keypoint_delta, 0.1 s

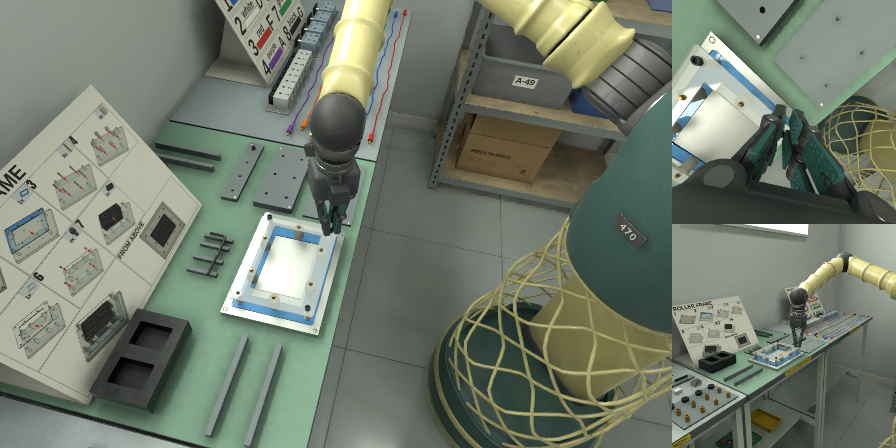R 29 642 531, 0 100 0, 97 0 26, 8. Base. Camera 1568, 5 77 63, 100 -6 0

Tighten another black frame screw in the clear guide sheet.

R504500499510501512496501491 B500500500
